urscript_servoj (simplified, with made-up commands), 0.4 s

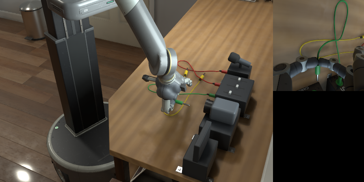R joints 18 63 18 88 -6 51 -139, 607 59 50, -17 39 -91, -34 84 42, 0, tips 0 -14 157, 30 102 174, 0 9 159, -30 95 176. Torso joints 879. Base. Camera 1282 -641 856, -63 48 -61, 63 77 -4
servoj([0.3076, 1.0947, 0.3146, 1.5368, -0.1021, 0.8887, -2.4280])
rq_move(255)
set_thumb([0.000, -0.014, 0.157])
set_index([0.030, 0.102, 0.174])
set_middle([0.000, 0.009, 0.159])
set_ring([-0.030, 0.095, 0.176])
set_torso([0.879])
set_base([0.000, 0.000, 0.0000])

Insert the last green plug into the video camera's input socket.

servoj([0.2961, 1.1483, 0.3152, 1.4582, -0.1207, 0.9173, -2.4488])
set_thumb([0.000, -0.008, 0.154])
set_index([0.030, 0.109, 0.170])
set_middle([0.000, 0.000, 0.153])
set_base([0.000, 0.000, -0.0004])
